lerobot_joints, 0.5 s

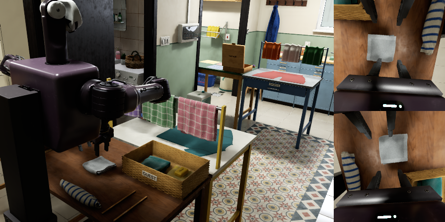R joints 84 -5 -109 96 -62 -16 99, 336 142 145, 11 19 -98, 99 -1 11, 47. L joints 93 80 -125 130 -51 -16 40, 322 254 138, 10 -20 -98, -99 0 -10, 44. Torso joints 847. Base. Camera -511 -892 839, 75 57 -34, 61 -79 3
{"right_j1.pos": 84.2, "right_j2.pos": -5.0, "right_j3.pos": -108.9, "right_j4.pos": 96.0, "right_j5.pos": -62.1, "right_j6.pos": -15.7, "right_j7.pos": 98.5, "right_grip.pos": 43, "left_j1.pos": 92.6, "left_j2.pos": 80.0, "left_j3.pos": -125.3, "left_j4.pos": 129.5, "left_j5.pos": -50.6, "left_j6.pos": -15.7, "left_j7.pos": 40.2, "left_grip.pos": 40, "t1.pos": 847.1, "forward.pos": 0.0, "left.pos": 0.0, "turn_left.pos": 0.0}

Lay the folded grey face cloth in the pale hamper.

{"right_j1.pos": 78.3, "right_j2.pos": -12.4, "right_j3.pos": -113.0, "right_j4.pos": 86.2, "right_j5.pos": -58.4, "right_j6.pos": -17.6, "right_j7.pos": 95.8, "right_grip.pos": 40, "left_j1.pos": 83.8, "left_j2.pos": 76.9, "left_j3.pos": -124.4, "left_j4.pos": 124.3, "left_j5.pos": -43.0, "left_j6.pos": -17.7, "left_j7.pos": 35.7, "left_grip.pos": 40, "t1.pos": 846.2, "forward.pos": 0.0, "left.pos": 0.0, "turn_left.pos": 0.0}
